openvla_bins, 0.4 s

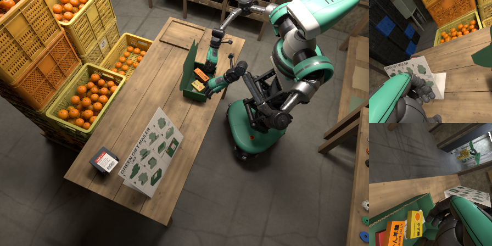R 154 -367 1584, -39 42 82, 11 90 -41, 28, tips 15 25 124, 21 69 125, 4 69 125, -13 69 122, -27 71 109. L 151 -164 1278, -2 45 89, 99 -12 8, 31, tips 15 -24 124, 21 -70 125, 4 -70 125, -12 -71 122, -28 -73 109. Base. Camera 1409, 1 -46 -89

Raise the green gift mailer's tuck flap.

128 128 128 128 128 128 75 128 128 128 128 128 128 128 128 128 128 128 128 128 128 128 128 128 128 128 128 128 82 128 128 128 128 128 128 128 128 128 128 128 128 128 128 128 152 181 80
